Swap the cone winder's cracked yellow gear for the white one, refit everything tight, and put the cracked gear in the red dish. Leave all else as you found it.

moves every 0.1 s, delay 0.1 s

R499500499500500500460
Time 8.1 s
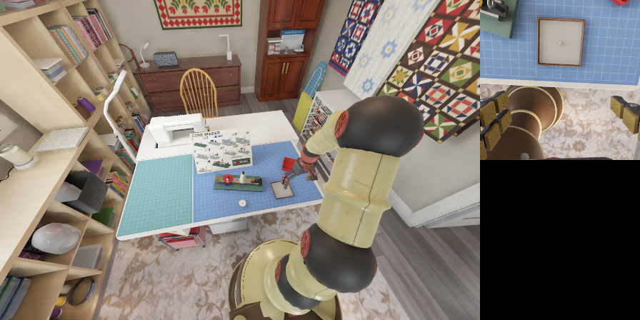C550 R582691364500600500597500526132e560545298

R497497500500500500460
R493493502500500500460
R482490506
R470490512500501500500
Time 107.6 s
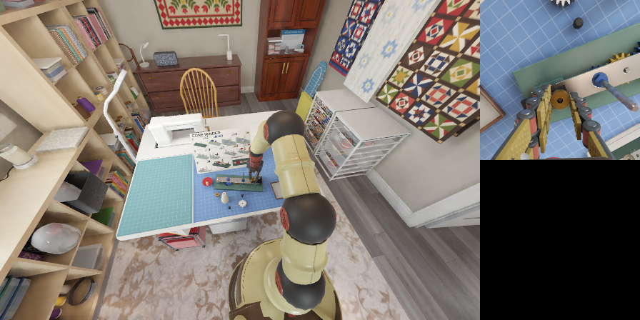C550 R528726396500600500408500539025e536574333

hold
R500500500
hold
R500500499500512500500
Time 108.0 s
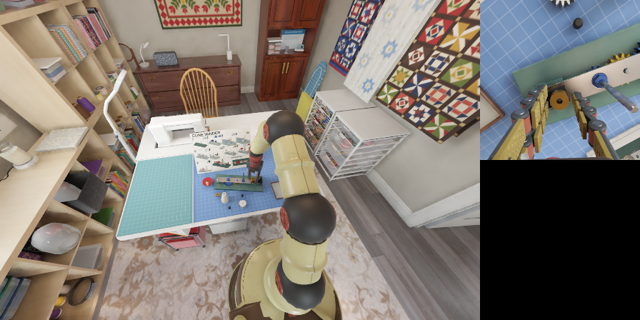C550 R528726396500600500408500539035e536574333

R501500499500532500500
R501500500500549500500
R501500500500558500500
R500501499500562500500
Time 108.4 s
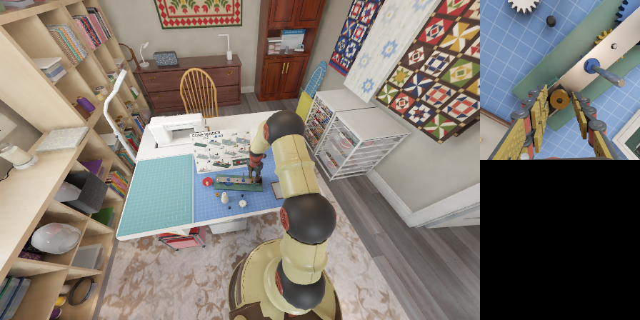C550 R528726396500600500437500578035e536574333

R501501499501563500500
R501501499501563500500
R501500499500563500500
R501500499500564500500
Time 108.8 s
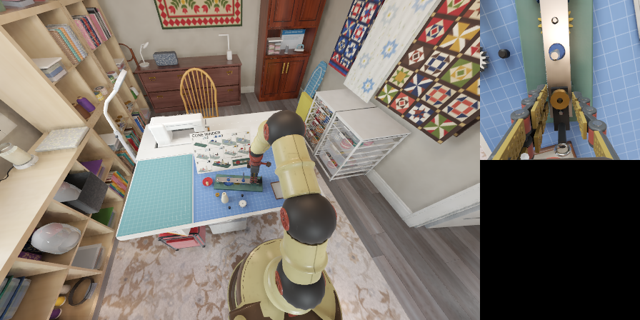C550 R528726396500600500521500598035e536574333

R501500500500564500500
R501501499500563500500
R501501499500563500500
R500501498500563500500
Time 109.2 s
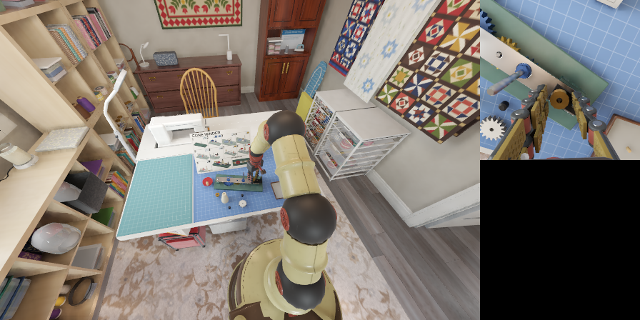C550 R529726396500600500590500544035e536574333

R500500498500563501500
R500500498500563501500
R501500499500563500500
R500501499500563500500
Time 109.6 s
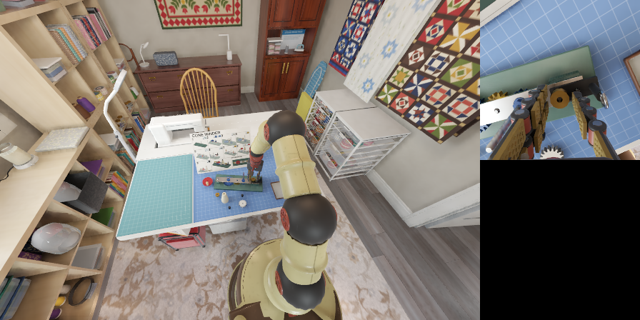C550 R528726396499600500591500458035e536574333

R500501499500563500500
R500501499500563500500
R500500499500563500500
R500500499500563500500
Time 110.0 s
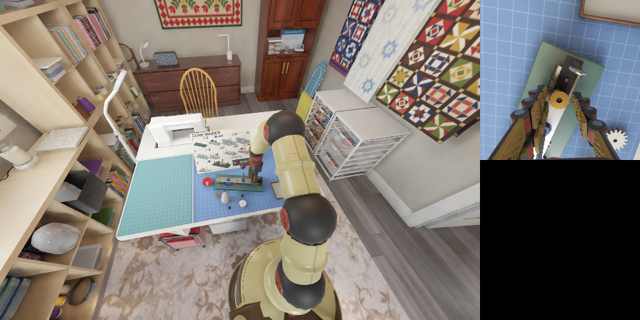C550 R528726396500600500524500403035e536574333

R500500499500563500500
R500501499500561500500
R500501499500558500500
R500501499500544500500
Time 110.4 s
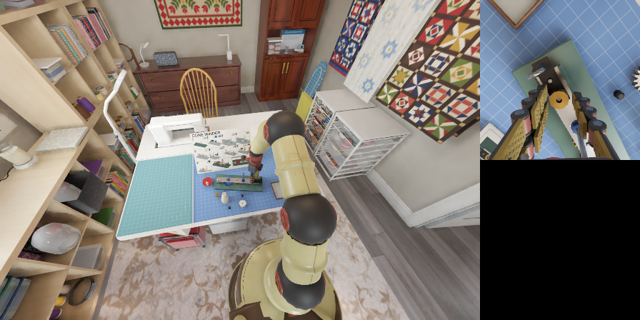C550 R528726396500600500441500419035e536574333

R500500499501522500500
R501500499501506500500
hold
hold
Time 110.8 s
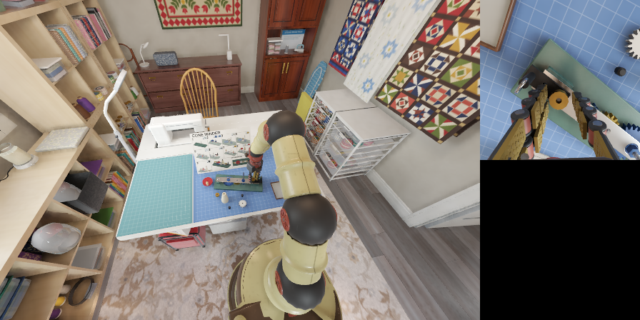C550 R528726396500600500420500440035e536574333

R500501500500500500486
hold
hold
hold
hold
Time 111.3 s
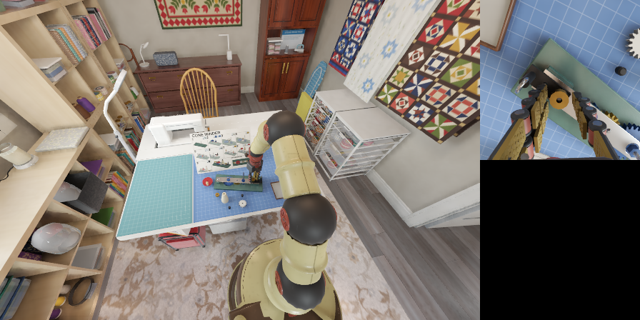C550 R528726396500600500420500440035e536574333

hold
hold
hold
R500500498500500500493
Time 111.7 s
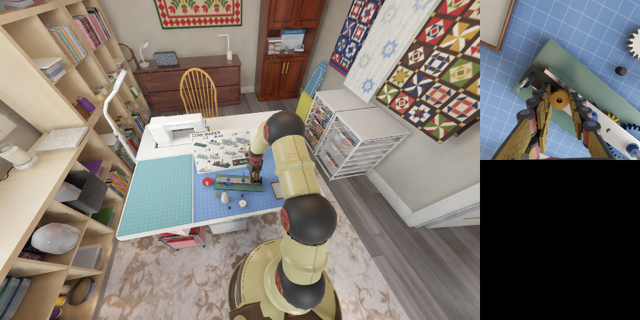C550 R528726396500600500420500440026e536574333

R500500498500500500504
R500500498500488500500
R500500498500468500500
R501500498500451500500
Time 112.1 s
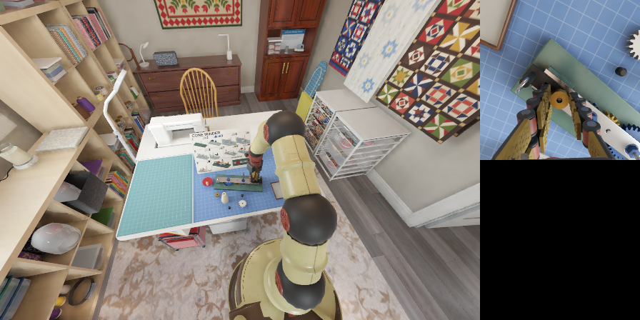C551 R528726396500600500423500436025e536574332

R501500498500441500500
R501500498500437500500
R501500499500436500500
R501500499500437500500
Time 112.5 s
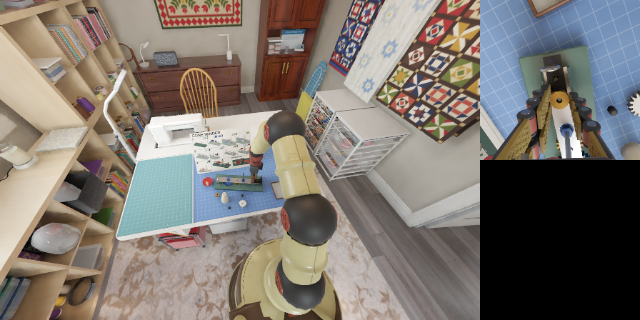C551 R528726395500600500489500401025e536574332

R501500499500437500500
R501500499500437500500
R500500499500436500500
R500500499500436500500
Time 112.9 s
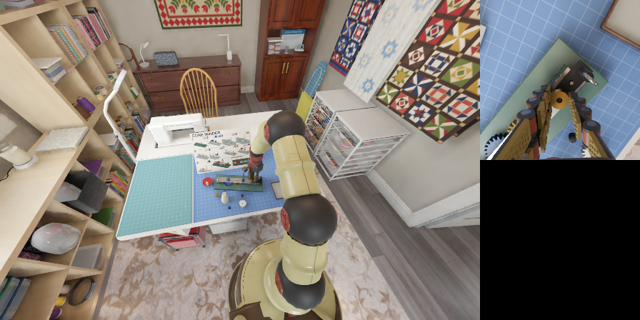C551 R529726396500600500571500429025e536574332

R500500499500437500500
R500500499500437500500
R500500499500437500500
R500500499500437500500
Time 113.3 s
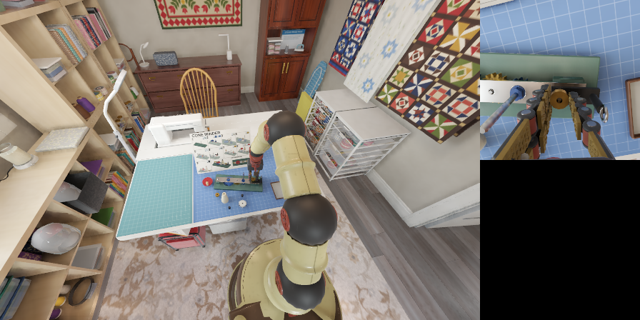C551 R528726396500600500599500511025e536574332

R500500499500437500500
R500500499500436500500
R500500499500436500500
R500500499500437500500
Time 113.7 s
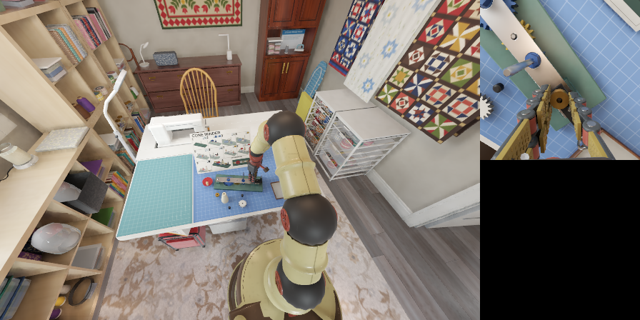C551 R529726396500600500553500585025e536574332

R500500499500437500500
R499500499500437500500
R499500498500437500500
R500500498500439500500
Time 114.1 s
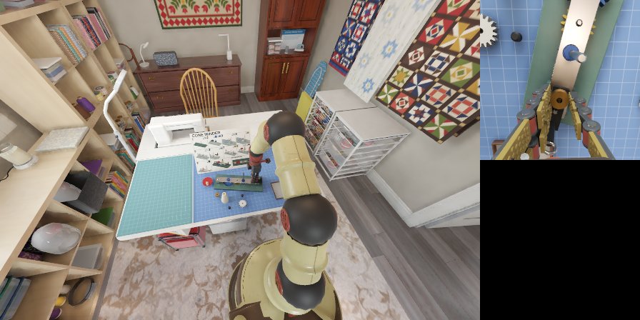C551 R528726396500600500468500595025e536574332

R500500498500442500500
R500500498500456500500
R500500498500478500500
R500500498500494500500
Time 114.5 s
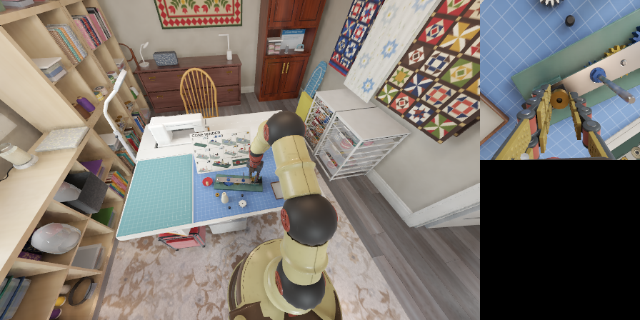C551 R528726396500600500410500544025e536574332

hold
hold
R500500499500500500514
R500500499500500500510
hold
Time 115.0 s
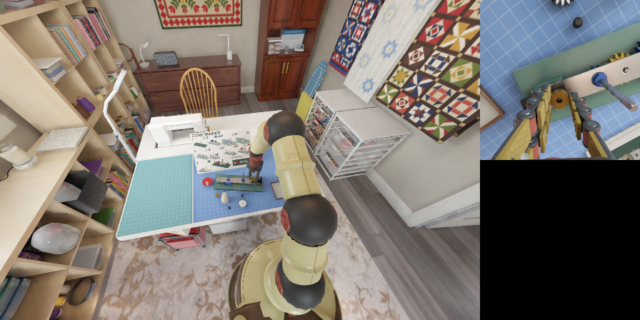C551 R528726396500600500408500539025e536574332

hold
hold
hold
R501501499500512500500
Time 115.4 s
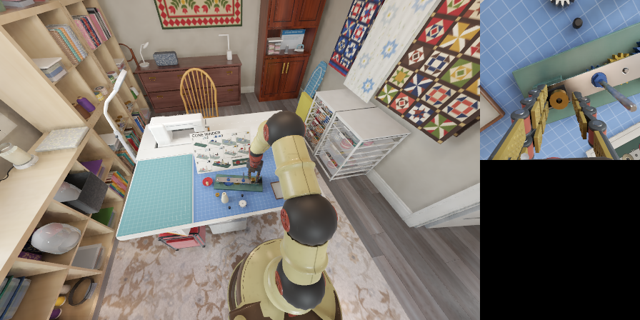C550 R528726396500600500408500539035e536574332

R501500499500532500500
R501500499500549500500
R500500500500559500500
R500501500500562500500
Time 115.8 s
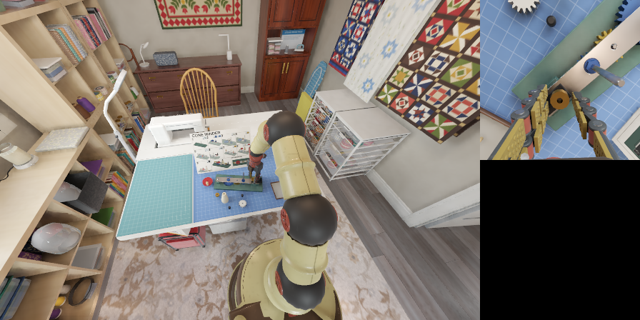C550 R528726396500600500437500578035e536574332

R501501499500563500500
R501501499500563500500
R501500499500563500500
R501500499500563500500
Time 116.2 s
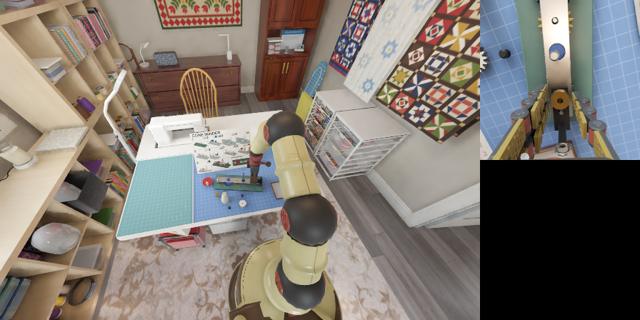C550 R528726396500600500521500598035e536575333

R501500499501563500500
R501501499501563500500
R501500499500563500500
R501500499500563500500
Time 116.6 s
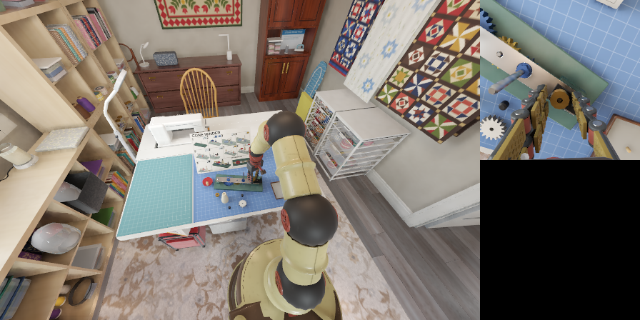C550 R528726396500600501589500545035e536574332

R500500499500564500500
R500501498500564501500
R500501499500563501500
R501501499500563500500
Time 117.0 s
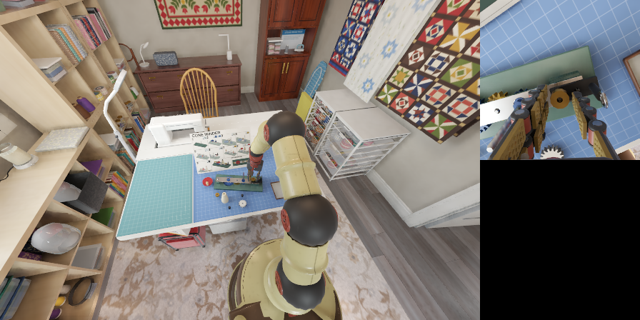C550 R529726396500600500591500458035e536574332

R500500499500563500500
R500500499500563500500
R500500499500563500500
R500501499500563500500
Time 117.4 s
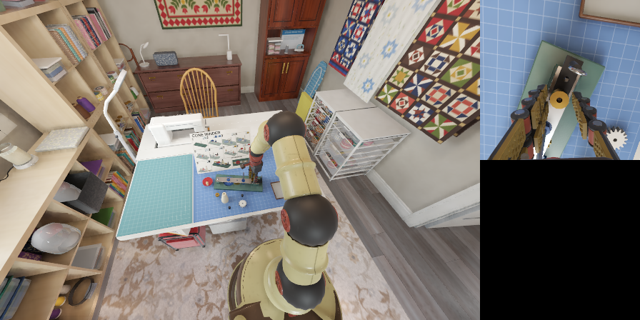C550 R528726396500600500524500403035e536574332

R500501499500563500500
R500500499500561500500
R500500499500558500500
R500500500501544500500
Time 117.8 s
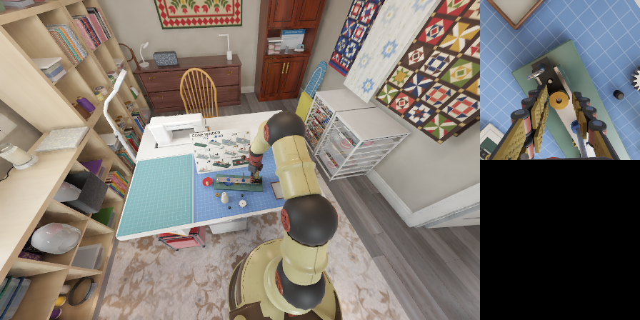C550 R528726396500600500441499419035e536575332

R500501499501522500500
hold
hold
hold
R501500499500500500486
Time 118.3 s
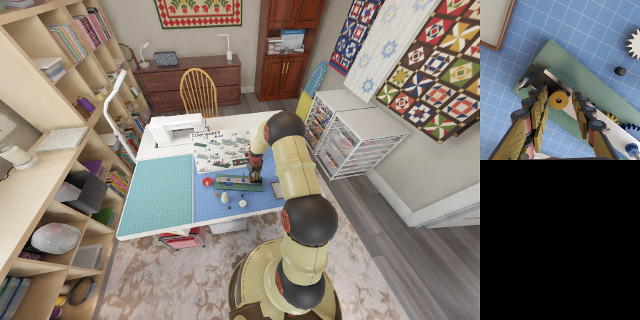C550 R528726396500600500420500440035e536574332

hold
hold
R500501499
hold
hold
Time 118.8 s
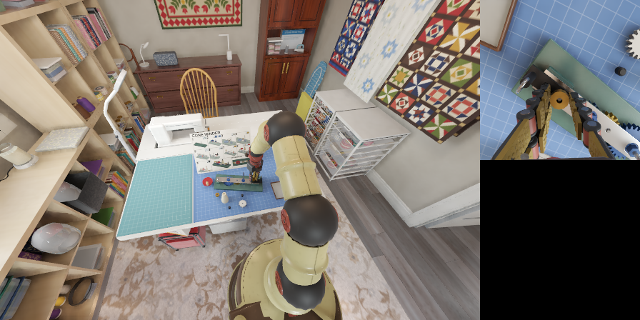C550 R528726396500600500420500440026e536574332

hold
R500501499500500500493
R500501499500488500504
R500501499500468500500
R500501499500451500500
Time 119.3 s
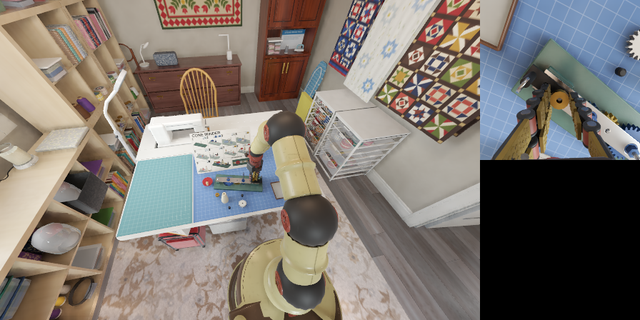C550 R528726396500600500423500436025e536574332

R500501499500442500500
R500501499500438500500
R500501499500437500500
R500501499500437500500
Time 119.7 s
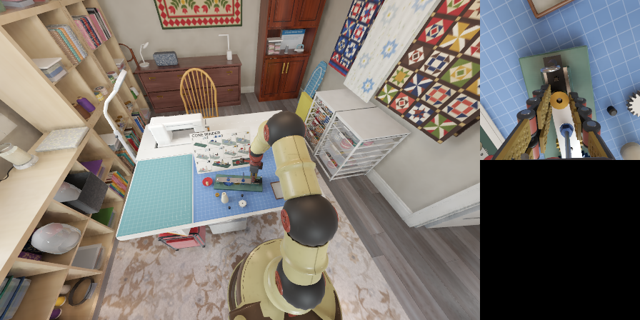C550 R528726396500600500489500401025e536574332

R500501499500437500500
R500501499500437500500
R500501499500437500500
R500501499500436500500
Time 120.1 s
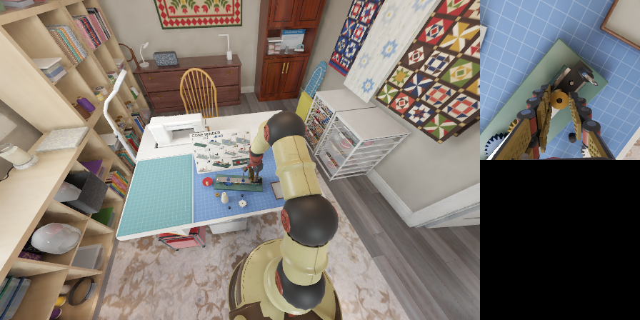C550 R528726396500600500571500429025e536574332

R500501499500436500500
R500501499500437500500
R500501499500437500500
R500501499500437500500
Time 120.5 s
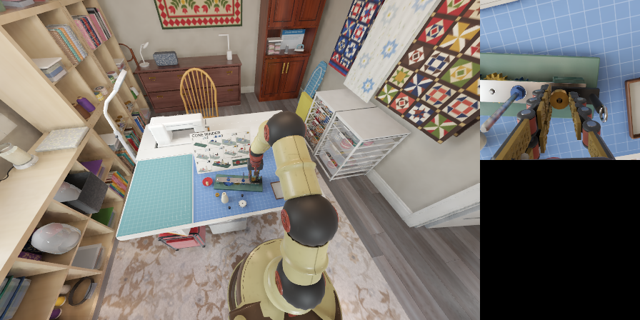C550 R528726396500600500599500511025e536574332

R500501499500437500500
R500501499500437500500
R500501499500436500500
R500501498500436500500
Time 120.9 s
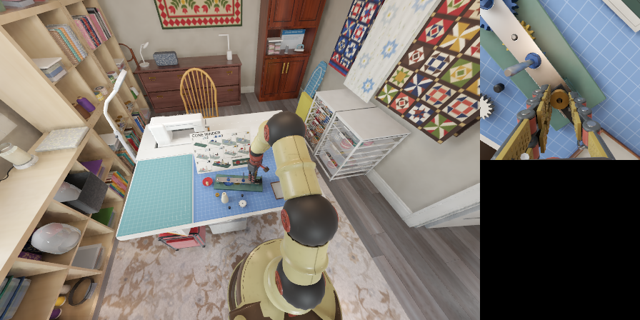C550 R528726396500600500554500584025e536575332

R500501498500437500500
R500500498500437500500
R500500499500437500500
R500499499500439500500
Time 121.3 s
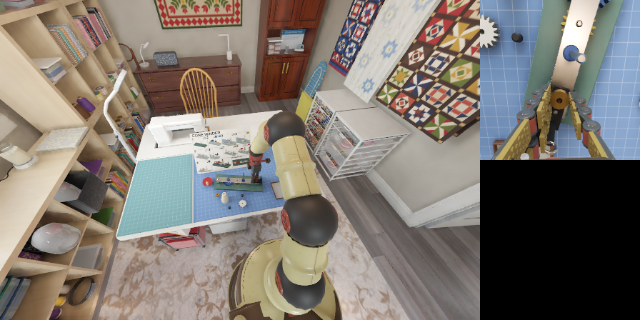C551 R528726396500600500467500595025e536574332

R500499499500442500500
R500498499500456500500
R500499499500478500500
hold
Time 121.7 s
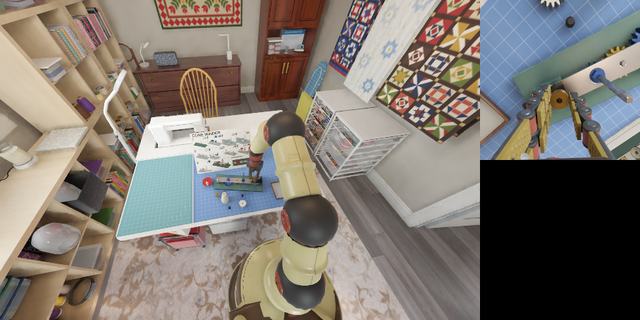C550 R528725396500600500410500544025e536574332

hold
R501496500
R501491500
R501482499
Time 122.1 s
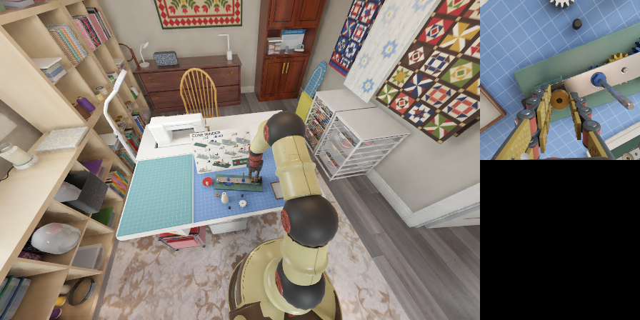C551 R528725396500600500408500539025e536574331

R500476498
R500471499
R501473499500501500500
R506475498500507500500
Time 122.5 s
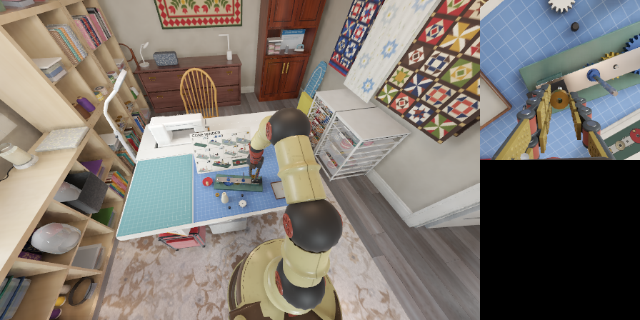C550 R528715396500600500408500540025e536568327

R512477495500516500500
R520479492500528500500
R526482490500537500500
R530491488499542500500
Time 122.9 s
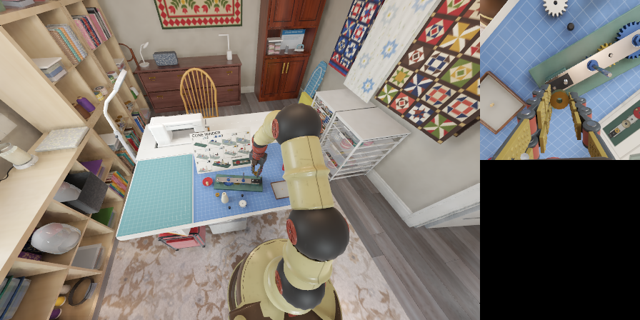C550 R532705394500600501419500559025e539562321

R531500487500543500500
R529514488500541500500
R526525489500538499500
R522539490499531499500
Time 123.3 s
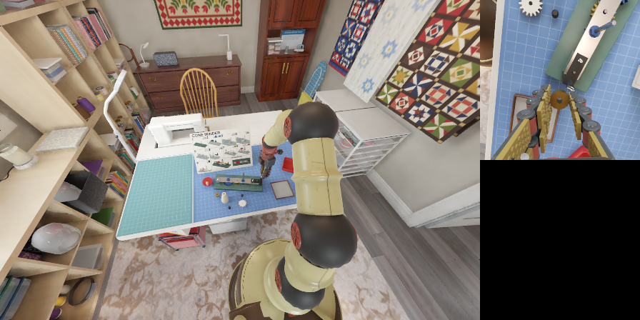C550 R544705390499600501466499594025e545559318

R517546493500524499500
R511551494500517500500
R507550496501511500500
R503544497501505500500
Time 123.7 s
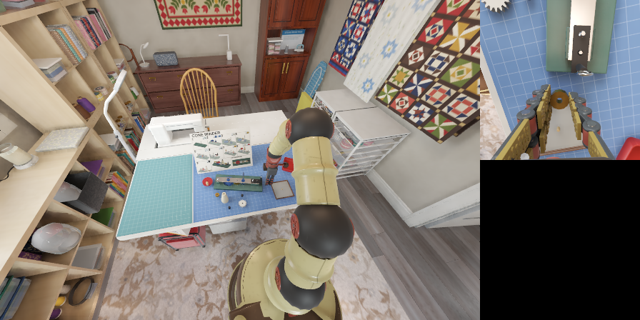C550 R551722387500600499502501600025e548569327

R501534498
R500522499
R499514498501500500500
R499508500
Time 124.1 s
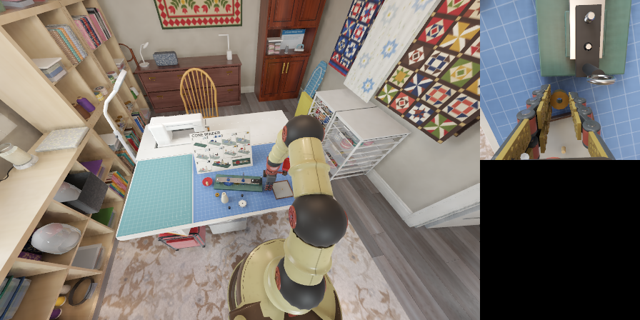C551 R553737386500600499507501600025e549578333

R499506499
R500504500
R500504499
hold
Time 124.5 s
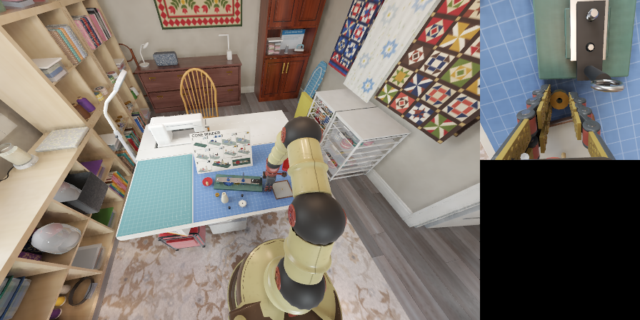C550 R552740386500600500507500600025e549580335

hold
R500500499
hold
hold
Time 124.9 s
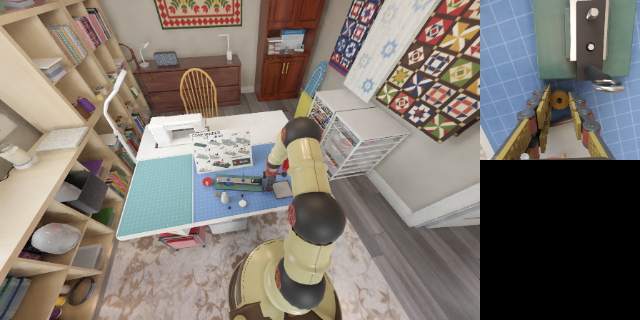C550 R552740386500600500507500600025e549581335

hold
R500501499500500500517
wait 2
R500502499
hold
